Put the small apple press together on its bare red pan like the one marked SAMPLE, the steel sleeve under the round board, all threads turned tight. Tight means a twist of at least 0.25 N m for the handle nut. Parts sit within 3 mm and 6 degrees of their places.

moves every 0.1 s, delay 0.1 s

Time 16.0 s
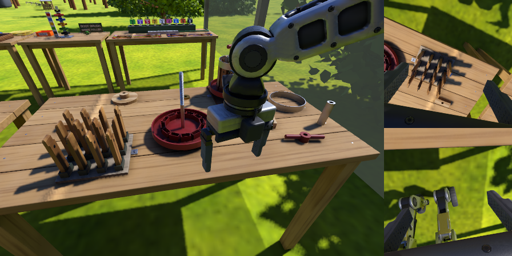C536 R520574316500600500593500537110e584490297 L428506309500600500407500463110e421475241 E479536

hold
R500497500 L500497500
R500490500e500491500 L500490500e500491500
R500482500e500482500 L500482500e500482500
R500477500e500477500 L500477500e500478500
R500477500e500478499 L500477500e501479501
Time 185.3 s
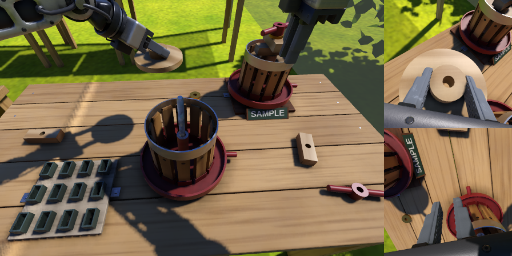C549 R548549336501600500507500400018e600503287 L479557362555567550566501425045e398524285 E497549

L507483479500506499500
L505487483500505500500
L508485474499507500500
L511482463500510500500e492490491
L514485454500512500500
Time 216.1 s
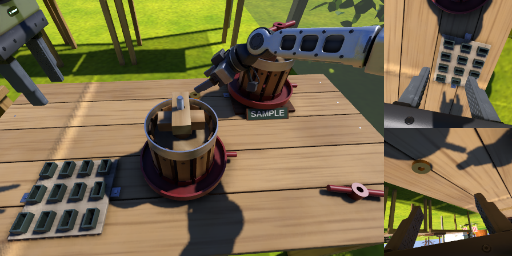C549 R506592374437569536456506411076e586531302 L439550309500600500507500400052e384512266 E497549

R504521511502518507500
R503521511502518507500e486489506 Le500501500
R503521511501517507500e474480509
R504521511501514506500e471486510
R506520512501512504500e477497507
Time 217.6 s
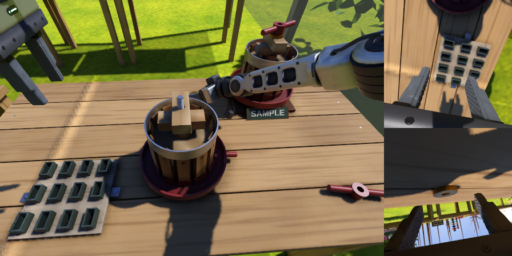C549 R503612387446559560426500433076e569539307 L439550309500600500507500400052e384512266 E497549

R489512512
R494508508
R497504504
hold
hold
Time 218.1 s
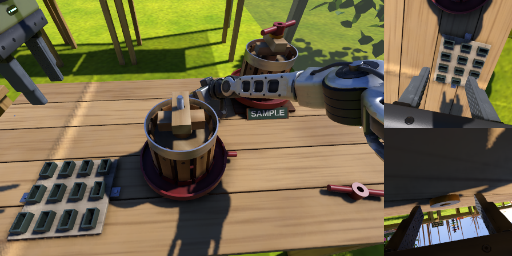C549 R500616391446559560426500433076e565548306 L439550309500600500507500400052e384512266 E497549

R500499500500500501460
R500500500500500501460
R500500500500500500460
R500500500500500500460
R500500500500500500490
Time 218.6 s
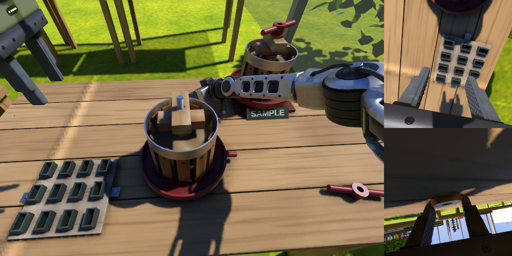C549 R500616391445559560426499433038e565548306 L439550309500600500507500400052e384512266 E497549

R501500500500500500490
R500498500500500500490
R499488498500499500500
R499475495500497500500
R499462489500493500500
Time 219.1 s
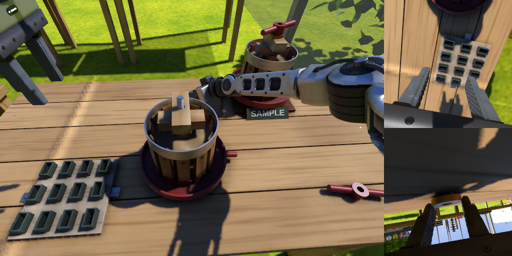C549 R500609390444559558428500431038e567543307 L439550309500600500507500400052e384512266 E497549

R497455483500490500500e523467499
R496450481500489500500e523466497
R496449480500488500500e524471493
R496448480500487500500
R497448480500487500500
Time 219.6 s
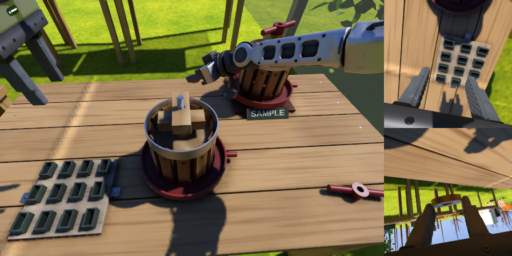C549 R498582379433559545444500417038e580527305 L439550309500600500507500400052e384512266 E497549

R497449480500488501500
R497449480500488501500
R498452477500486500500
R501456472500485500500
R506466464500487500500e520488487
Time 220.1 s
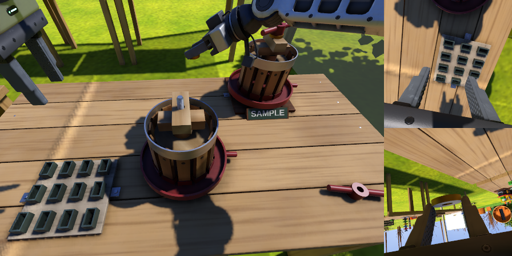C549 R498557366424559528466500406038e589519300 L439550309500600500507500400052e384512266 E497549

R510477460499489500500e524488483
R510488467499492500500
R507496476500494501500
R506500475500494501500
R506501467500492500500
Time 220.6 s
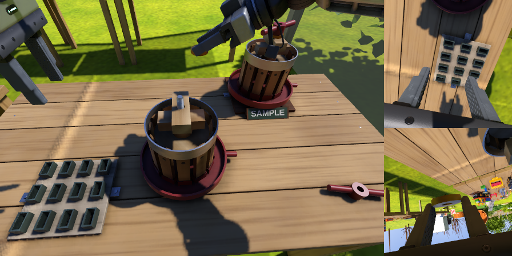C549 R503552349421558517479500402038e599517293 L439549309500600500507500400052e384512266 E497549

R501500456500490500500
R494500449500488500500
R484500448499487500500e506496494
R478499451499488500500
R476500457500489500500
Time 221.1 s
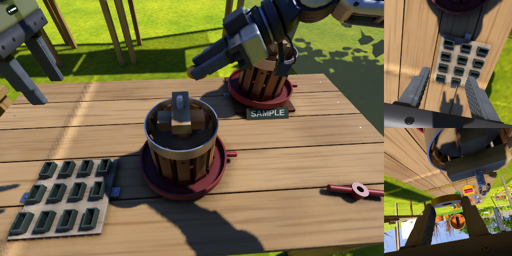C549 R496552323419559499501500400038e604516288 L439550309500600500507500400052e384512266 E497549

R480500465500491500500
R488500480
hold
hold
hold
hold
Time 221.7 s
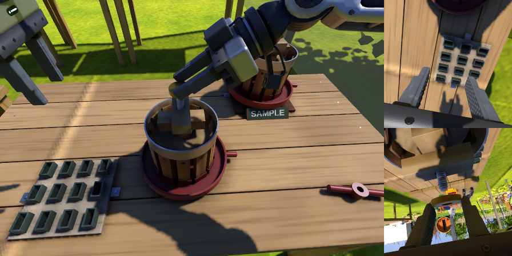C549 R492552316419559494507500400038e602515290 L439550309500600500507500400052e384512266 E497549

R500504501
R500509501
R500512501
R500512500
R500512499
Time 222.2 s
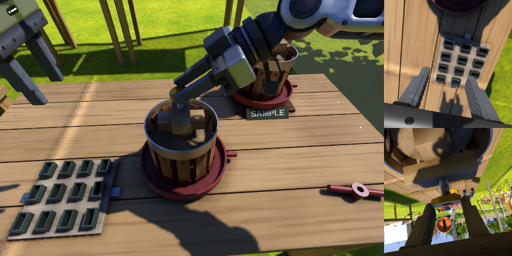C549 R492557316419558494507499400038e602517291 L439550309500600500507500400052e384512266 E497549

R500513500
R500512500
R500511500
R500507500
hold
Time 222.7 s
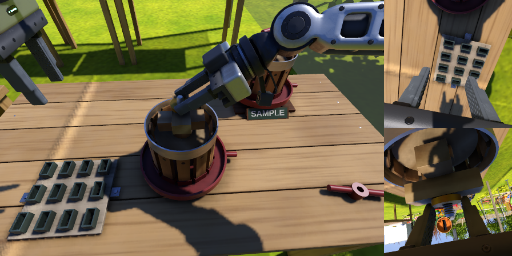C549 R492562316419558494507500400038e602520291 L439550309500600500507500400052e384512266 E497549

hold
R500501500500499500520
hold
R500501500500500500500
hold
R507495500
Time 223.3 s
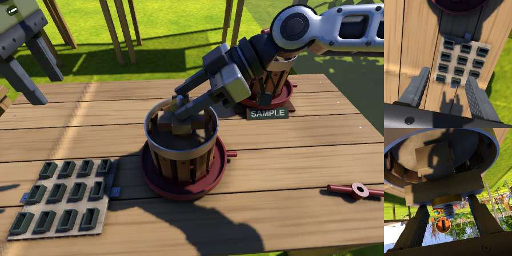C549 R492562316419559494507500400058e602520291 L439550309500600500507500400052e384512266 E497549

R520486502e515496486
R532484500500500498500e521495479
R541492497500500495500e525499474
R545505493501500492500e524501472
R548518490501499489500e522503472
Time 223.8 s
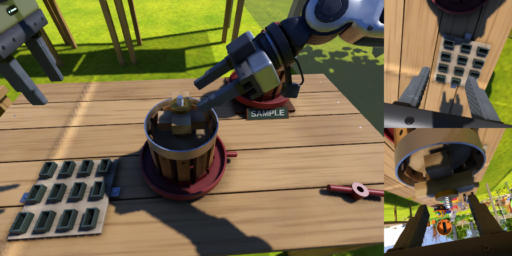C549 R507558316422562495506500400058e613519280 L439550309500600500507500400052e384512266 E497549

R549525488500499487500e520504472
R550527487500499486500
R550528487501499485512
R549528487501500485500
R550527488501500486500
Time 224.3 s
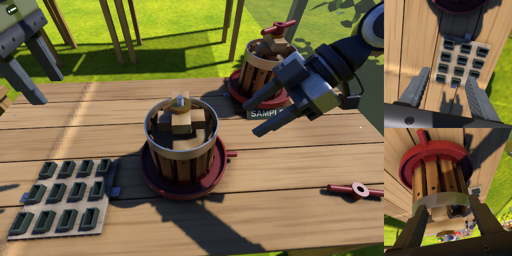C549 R534571309440580495508500400070e623523264 L439549309500600500507500400052e384512266 E497549

R550527488501499486500
R550527487501499485500
R550527488501500485500
R550526488500500486500
R550526488500500486500
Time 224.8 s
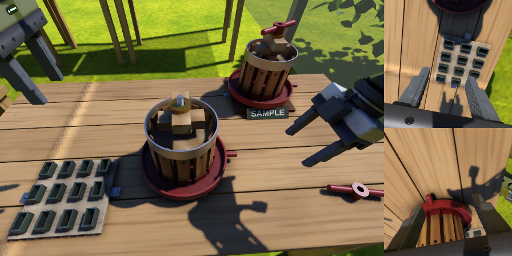C549 R563587302464593497508500400070e628530248 L439549309500600500507500400052e384512266 E497549

R550526488501499486500
R550526487501499485500
R551526487501500485500
R551525488501500486500e499509474
R547523489501500488500e499509476
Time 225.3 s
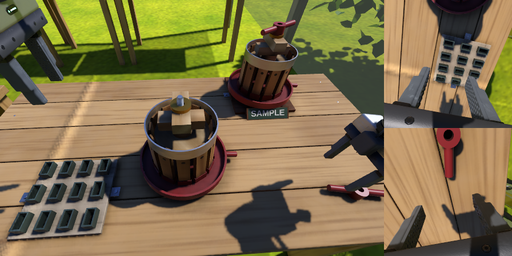C549 R588600296487599498508500400070e629535233 L439549309500600500507500400052e384512266 E497549

R540520491501500490500e498508482
R528515492500500493500e499503487
R513506497
hold
hold
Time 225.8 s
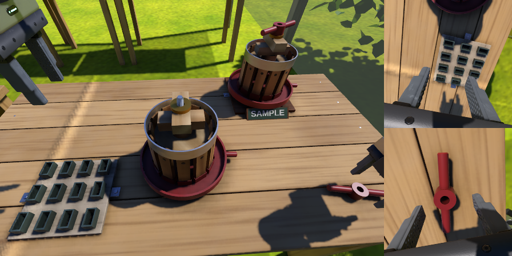C549 R603607293500600499508499400070e629537227 L439550309500600500507500400052e384512266 E497549

R500500500
R500505500
R501513502500499500500
R501519503
R501521502
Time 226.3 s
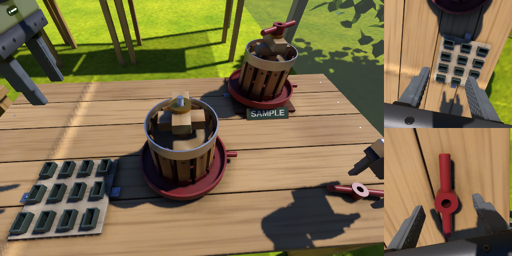C549 R603613293500600499509499400070e629536230 L439550309500600500507500400052e384512266 E497549

R500516500
R500509500
R500503500
hold
hold
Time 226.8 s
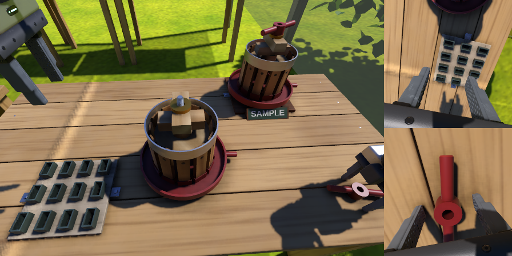C549 R604617293500600499509499400070e629536232 L439550309500600500507500400052e384512266 E497549

R500500500500500500460
R500500500500500500460
R500500500500500500460
R500500500500500500465
R499499501
R495491505500499500500
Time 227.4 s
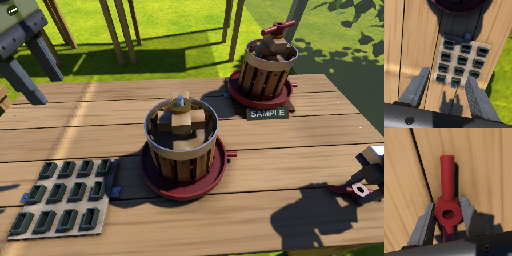C549 R604617293500600499509499400035e629536232 L439550309500600500507500400052e384512266 E497549

R488483512500496500500
R477478523500493500500
R468477531500490500500
R464476535500489500500
R463476534501489500500
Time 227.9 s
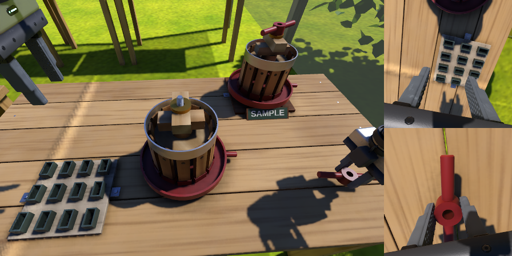C549 R592608304500600499521499402035e628531248 L439550309500600500507500400052e384512266 E497549

R463472531501489500500
R463469528500489500500
R464465523500488501500
R465462519500488501500
R465460516500488500500
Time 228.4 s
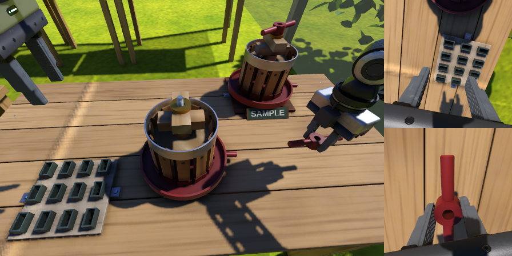C549 R573591319500600499541500409035e621524269 L439550309500600500507500400052e384512266 E497549

R465459514500488500500
R464459511500488500500
R463460507501489500500e478478523
R461461503501489500500e477478521
R461463500500489501500e476479519
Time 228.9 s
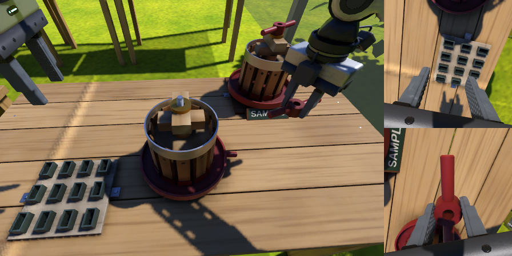C549 R553570324500600500560500420035e609513282 L439550309500600500507500400052e384512266 E497549

R464469497500490501500e477481516
R470475496500492500500
R477482495500494500500
R480486496500495500500
R471485494500493500500
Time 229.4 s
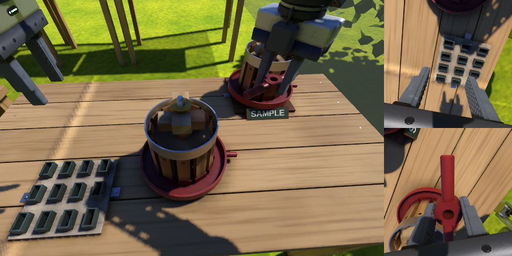C549 R535556322500600500573500431035e599506289 L439550309500600500507500400052e384512266 E497549

R459482492500490500500
R450485491500488500500e463485516
R447491491500488501500e459488516
R447499492500489501500e456493516
R447506494500489501500e455498516
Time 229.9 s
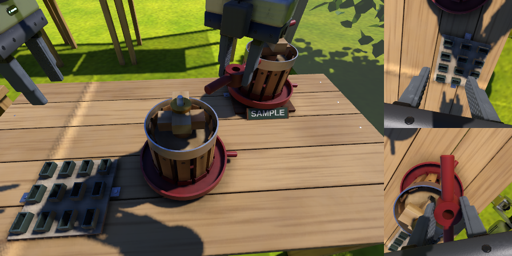C549 R513550318500600500584500446035e579499297 L439549309500600500507500400052e384512266 E497549

R452509495500490500500e458501513
R461509496500492500500e465502509
R478505498500495501500
hold
hold
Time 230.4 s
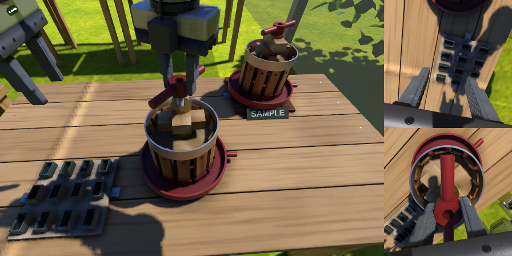C549 R493554316500600499591500458035e564500302 L439550309500600500507500400052e384512266 E497549

hold
R501504501
R502508501
R502509501
R500507501
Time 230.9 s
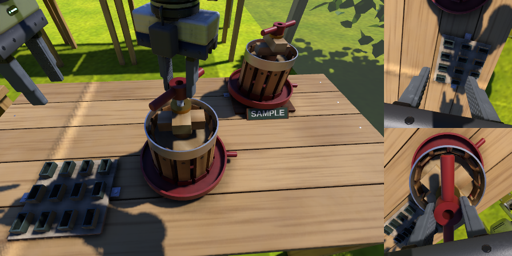C549 R494557316500600499591500458035e564502302 L439550309500600500507500400052e384512266 E497549

R499506500
R500506500500501500500
R501503500500506500500
R501502500500511500500
R501502500500513500500
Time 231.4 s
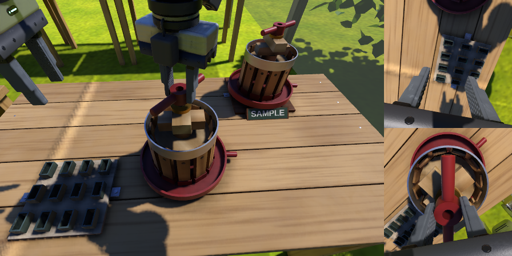C549 R494558316499600499587500451035e564502303 L439550309500600500507500400052e384512266 E497549

R501502500500515500500
R501502500500515499500
R501502500500515499500
R501502500500515500500
R501502500500513500500
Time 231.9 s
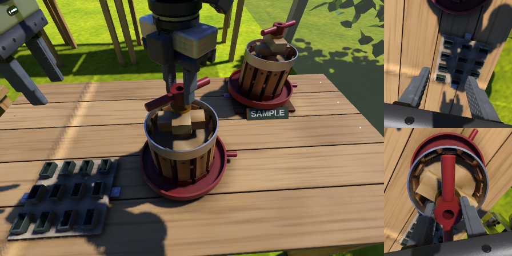C549 R494558316499600500571500430035e564501302 L439550309500600500507500400052e384512266 E497549

R501502500500508499500
hold
hold
R501503500500500500540
R501503500500500500540
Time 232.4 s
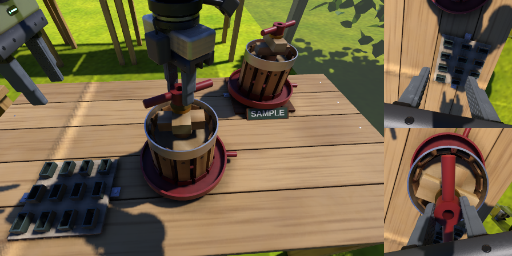C549 R494558316499600500566500425035e565501302 L439550309500600500507500400052e384512266 E497549

R501502500500501500540
R500500500500501499535
Re498496498
hold
R498500500
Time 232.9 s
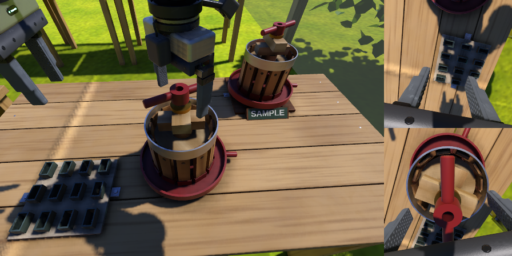C549 R494559316500600500566500424110e564500301 L439549309500600500507500400052e384512266 E497549

R486504500
R472508500
R462506505
R458502513
R464500523
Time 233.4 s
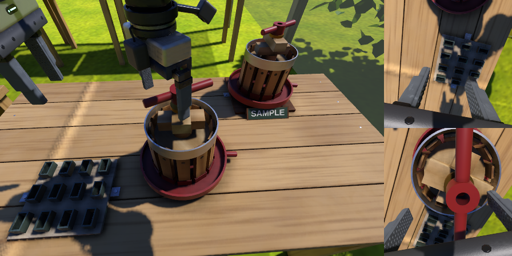C549 R481561318500600499566499424110e549503303 L439549309500600500507500400052e384512266 E497549

R475500532
R492500539e480509500
R508501540e495506500
R524500532
R535500519
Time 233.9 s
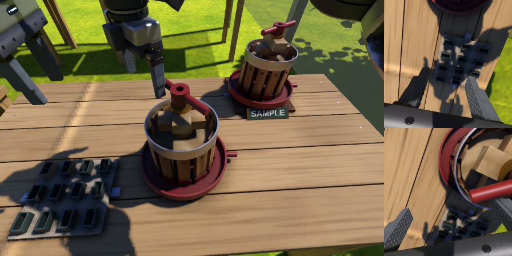C549 R475561335500600499566499424110e541507303 L439550309500600500507500400052e384512266 E497549

R540500502
R538500485
R527500471e539489496
R513500462e525488494
R494499460
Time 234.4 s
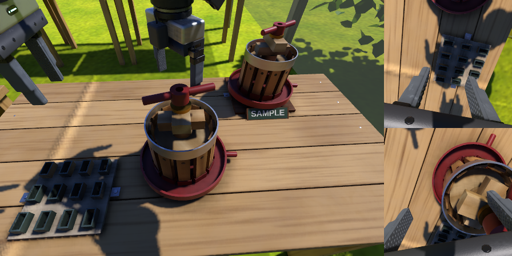C549 R493561328500600500565500424110e560503303 L439550309500600500507500400052e384512266 E497549

R478499466
R465500479
R459500494
R462500513
R471500527
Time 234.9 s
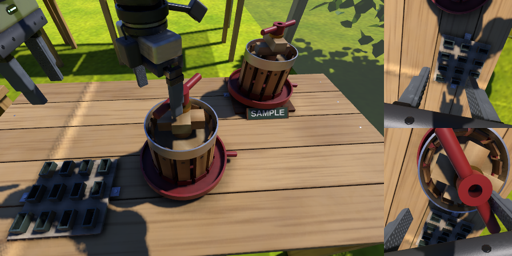C549 R476561321500600499566499425110e546503303 L439549309500600500507500400052e384512266 E497549

R487500537e475509500
R503501540e488508501
R520500535e507505503
R532501524e524502504
R540500508e538497504
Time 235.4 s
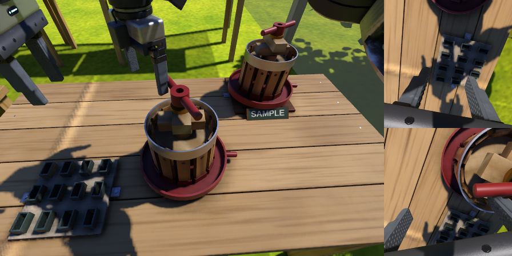C549 R480561338500600499565499424110e543507304 L439550309500600500507500400052e384512266 E497549

R539500491e545494501
R530499474e541490497
R517499464e530489495
R498499460e512490495
R483499463
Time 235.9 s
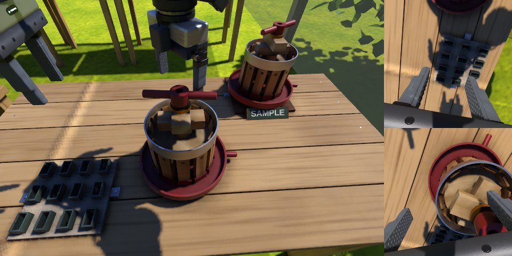C549 R492561325500600500566500424109e560502303 L439550309500600500507500400052e384512266 E497549

R469500474
R461500489
R461500508
R467500523
R481500535500500501500
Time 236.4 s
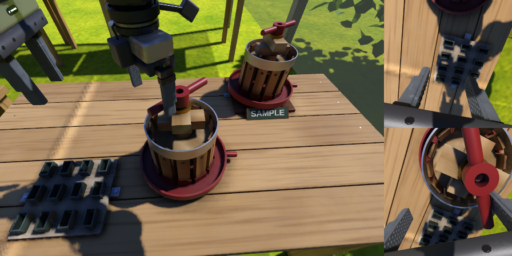C549 R476561321500600499566499425110e543504303 L439550309500600500507500400052e384512266 E497549

R497501540
R516501538e501505502
R529501528
R538499512
R540500496
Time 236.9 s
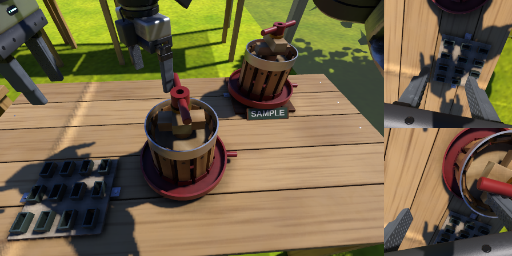C549 R483562338500600499566500425110e547507304 L439550309500600500507500400052e384512266 E497549

R533499479
R522500467e534488495
R504500459
R488499461
R473499471
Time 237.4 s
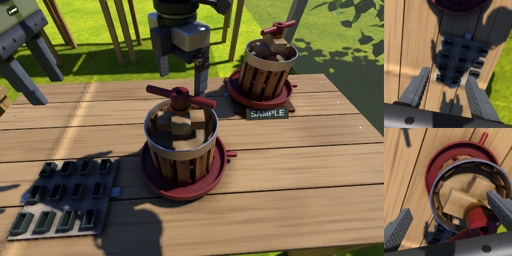C549 R490561322499600500566500425110e560502303 L439550309500600500507500400052e384512266 E497549

R465500483
R475500492
R491500497
R500500500
hold
